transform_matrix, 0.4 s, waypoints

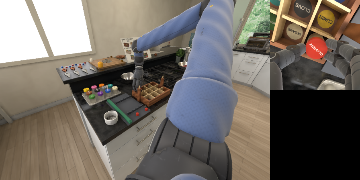R 485 -788 75, -1 1 -100, -3 100 1, 38, tips 0 -30 176, 15 31 178, -15 31 178. Base. Head -59 31. Camera 99 -87 544, 44 -73 -52, -86 -52 0
matrix: -0.999 -0.032 -0.010 0.485 -0.032 0.999 0.014 -0.788 0.009 0.014 -1.000 0.075; gripper: 0.038; thumb: 0.000 -0.030 0.176; index: 0.015 0.031 0.178; middle: -0.015 0.031 0.178
base: 0.000 0.000 0.000
head: -1.027 0.544

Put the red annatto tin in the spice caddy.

matrix: -0.999 -0.032 -0.009 0.486 -0.033 0.999 0.013 -0.787 0.009 0.013 -1.000 0.070; gripper: 0.040; thumb: 0.000 -0.032 0.176; index: 0.015 0.032 0.178; middle: -0.015 0.032 0.178
